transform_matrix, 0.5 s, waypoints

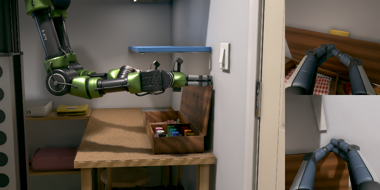R 719 -297 274, 100 0 -3, -1 -100 -1, 0, tips 0 -5 144, 12 3 147, -12 4 146. L 650 -78 241, 96 23 -14, 24 -97 0, 0, tips 0 5 144, 12 -3 146, -12 -3 146. Base. Camera 353 -1629 410, 9 99 -14, 100 -9 -1
right matrix: 0.032 -0.005 0.999 0.719 -0.007 -1.000 -0.005 -0.297 0.999 -0.007 -0.032 0.274; gripper: 0.000; thumb: 0.000 -0.005 0.144; index: 0.012 0.003 0.147; middle: -0.012 0.004 0.146
left matrix: 0.135 0.235 0.963 0.650 0.031 -0.972 0.233 -0.078 0.990 -0.002 -0.138 0.241; gripper: 0.000; thumb: 0.000 0.005 0.144; index: 0.012 -0.003 0.146; middle: -0.012 -0.003 0.146
base: 0.000 0.000 0.000

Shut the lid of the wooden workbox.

right matrix: 0.034 -0.005 0.999 0.710 0.002 -1.000 -0.005 -0.297 0.999 0.002 -0.034 0.272; thumb: 0.000 -0.004 0.144; index: 0.012 0.002 0.146; middle: -0.012 0.003 0.146
left matrix: 0.135 0.235 0.962 0.650 0.031 -0.972 0.233 -0.078 0.990 -0.002 -0.138 0.241
